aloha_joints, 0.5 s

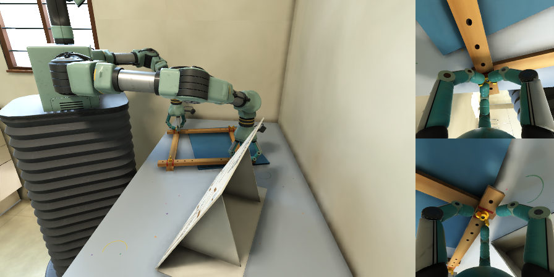R joints 90 35 -113 61 -102 82 -64, 612 -318 39, 0 0 -100, -42 -91 0, 42, tips 0 -29 133, 26 15 133, -25 15 133. L joints 92 26 -115 105 -117 79 -39, 459 110 29, -1 1 -100, -10 -99 -1, 10, tips 0 15 131, 8 -5 130, -12 -8 132. Torso joints 380. Base. Camera 131 -1026 500, 38 83 -41, 91 -40 1
[1.605, 0.450, -2.012, 1.829, -2.041, 1.377, -0.677, 0.07, 0.000, 0.015, 0.131, 0.008, -0.005, 0.130, -0.012, -0.008, 0.132, 1.565, 0.603, -1.976, 1.072, -1.784, 1.432, -1.119, 0.30, 0.000, -0.029, 0.133, 0.026, 0.015, 0.133, -0.025, 0.015, 0.133, 0.380, 0.000, 0.000, 0.000]

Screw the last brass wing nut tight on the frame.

[1.603, 0.451, -2.012, 1.828, -2.041, 1.376, -0.675, 0.00, 0.000, 0.008, 0.127, -0.001, -0.009, 0.126, -0.001, 0.006, 0.120, 1.581, 0.590, -2.019, 1.059, -1.739, 1.408, -2.221, 0.30, 0.000, -0.029, 0.133, 0.026, 0.015, 0.132, -0.025, 0.015, 0.133, 0.380, 0.000, 0.000, 0.001]
